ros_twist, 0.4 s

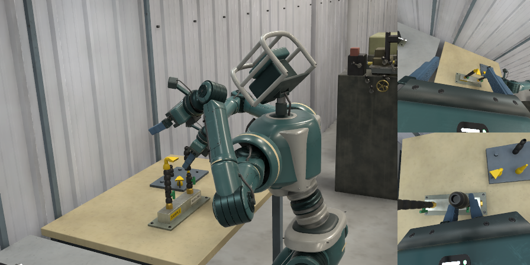R 418 -25 169, 57 10 -81, 16 -99 -1, 24. L 260 338 447, 87 -21 -46, -8 -96 28, 110. Base. Camera -496 1464 790, 48 -83 -27, -87 -48 -5

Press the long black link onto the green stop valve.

right_twist: {linear: {x: 0.000, y: -0.002, z: -0.023}, angular: {x: -0.04, y: -0.03, z: 0.00}}
right_gripper: {position: 0.001}
left_twist: {linear: {x: 0.000, y: 0.000, z: 0.000}, angular: {x: 0.00, y: 0.00, z: 0.00}}
left_gripper: {position: 0.110}
cmd_vel: {linear: {x: 0.000, y: 0.000}, angular: {z: 0.000}}
